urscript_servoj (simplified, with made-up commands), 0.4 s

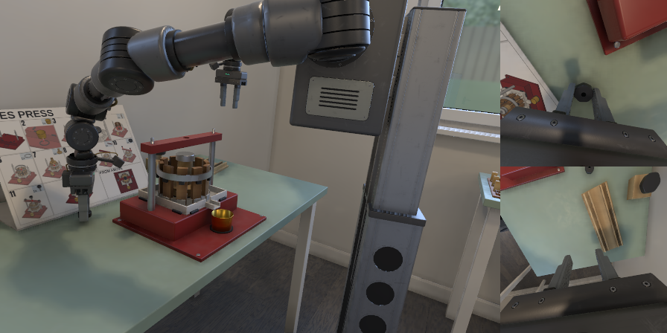R joints 124 53 -124 124 -75 13 -96, 432 -366 1051, 1 0 -100, 96 -29 1, 44. L joints 78 4 -118 43 -61 12 -10, 633 161 783, 0 0 -100, -58 82 0, 32. Torso joints 775. Base. Camera 47 845 1174, 22 -94 -27, -96 -25 9
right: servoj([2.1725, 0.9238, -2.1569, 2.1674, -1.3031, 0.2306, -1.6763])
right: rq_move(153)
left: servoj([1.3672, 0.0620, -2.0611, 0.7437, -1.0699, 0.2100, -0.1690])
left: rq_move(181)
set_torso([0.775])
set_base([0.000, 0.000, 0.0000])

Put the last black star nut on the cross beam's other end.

right: servoj([1.9736, 0.7587, -2.1589, 2.0502, -1.1736, 0.1136, -1.5993])
left: servoj([1.4767, 0.2579, -1.9782, 1.1386, -1.1389, 0.0920, -0.0362])
left: rq_move(202)
set_base([0.000, 0.000, 0.0002])
